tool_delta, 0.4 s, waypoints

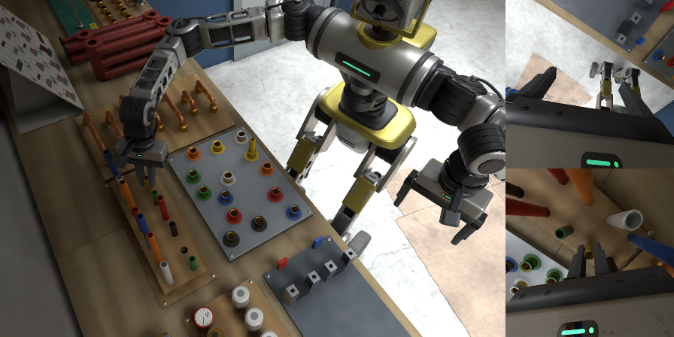R -236 818 555, -3 98 -21, -99 0 13, 14. L 357 639 361, 0 100 0, -75 0 66, 110. Base. Camera 1682, 3 81 59, 100 -4 0

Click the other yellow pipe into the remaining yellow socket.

R505499474500500500486 B500500500
